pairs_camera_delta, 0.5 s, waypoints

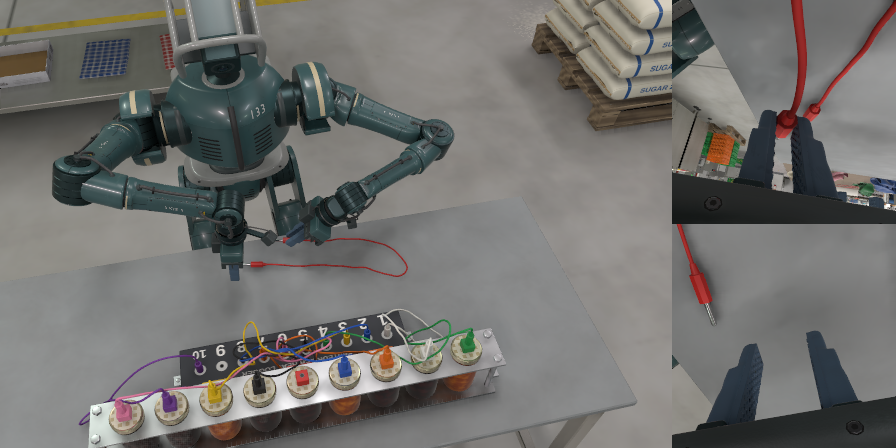R -234 103 1398, -7 65 76, 8 76 -64, 36. L -111 36 1507, -70 46 55, -1 76 -65, 14. Base. Camera 2050, -1 -65 -76

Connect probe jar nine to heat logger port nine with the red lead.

R: position x=+74 y=-50 z=+78 rotation rx=-1.2 ry=-16.2 rz=+19.9 | L: position x=+173 y=-11 z=-32 rotation rx=+0.1 ry=+0.0 rz=+0.1 grip=-13 | base forward=+0 left=+0 turn_left=+0.0
